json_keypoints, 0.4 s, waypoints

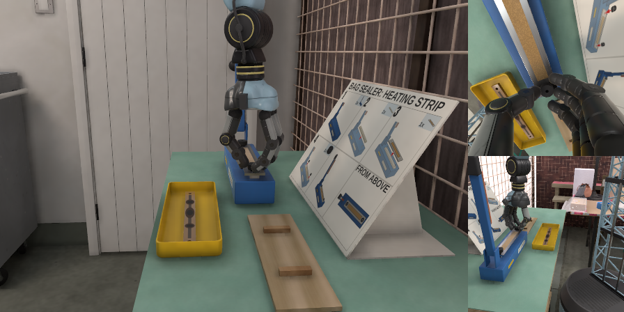R 602 -111 859, 3 -5 -100, 45 -89 6, 23, tips 0 -22 175, 30 14 176, 0 24 178, -30 15 176. Camera -19 -658 1094, 69 67 -27, 70 -71 2
{"arm": {"points": [598.8, -105.2, 979.1, 592.6, -92.2, 858.0, 611.7, -130.3, 860.5], "thumb": [0.0, -21.5, 174.8], "index": [30.3, 13.6, 175.9], "middle": [0.0, 24.5, 177.8], "ring": [-30.3, 15.1, 175.9]}}

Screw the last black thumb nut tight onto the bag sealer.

{"arm": {"points": [606.4, -104.0, 979.4, 607.8, -97.4, 858.9, 603.1, -123.8, 860.4], "thumb": [0.0, -12.7, 171.6], "index": [30.3, 12.6, 175.9], "middle": [0.0, 16.9, 175.7], "ring": [-30.3, 14.8, 175.7]}}
